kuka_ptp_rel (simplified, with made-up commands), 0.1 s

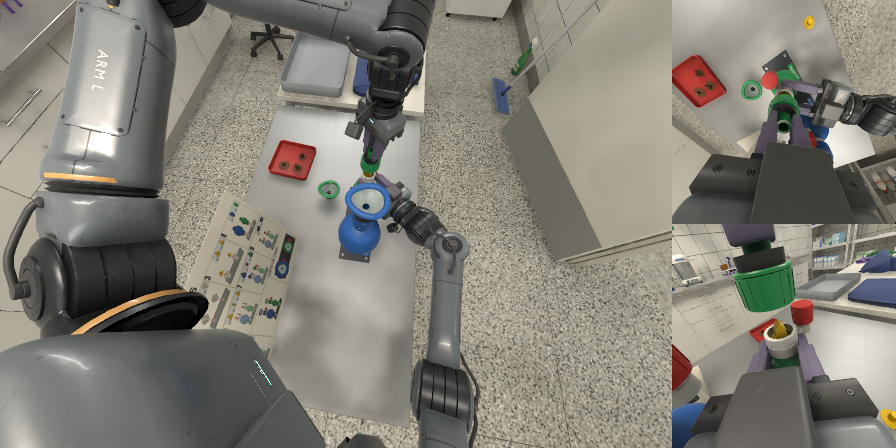R joints 38 -11 -36 53 -52 3 9, 516 273 923, 6 99 -14, 100 -6 0, 38. L joints 125 39 -127 98 -73 25 141, 515 276 1044, 0 0 -100, -5 -100 0, 20. Torso joints 399. Base. Head 49 67. Camera 198 44 1507, 25 29 -92, 76 -65 0

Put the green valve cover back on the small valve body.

R: GRIP(0.0)
L: PTP_REL {A1 -0.45, A2 -0.05, A3 -0.07, A4 -0.09, A5 0.31, A6 -0.27, A7 0.38}
L: GRIP(0.0)
